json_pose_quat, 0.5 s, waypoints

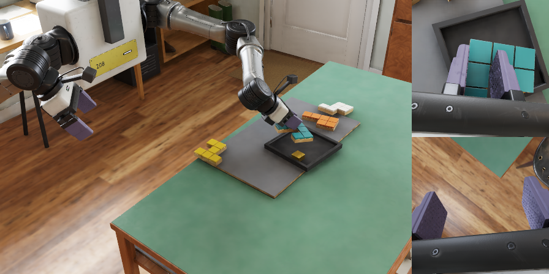R 488 -409 1122, 29 43 -86, 72 -69 -10, 94. L 705 169 900, 42 60 -68, 82 -57 0, 28. Base. Camera 1321 -914 1692, -55 61 -57, 76 65 -5
{"right": {"position": [0.488, -0.409, 1.122], "rotation": [0.148, -0.891, -0.367, -0.223], "gripper": 0.094}, "left": {"position": [0.705, 0.169, 0.900], "rotation": [0.186, -0.813, -0.424, -0.354], "gripper": 0.028}, "base": [0.000, 0.000, 0.000]}

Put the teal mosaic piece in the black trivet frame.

{"left": {"position": [0.696, 0.207, 0.891], "rotation": [0.276, -0.704, -0.554, -0.347], "gripper": 0.001}}
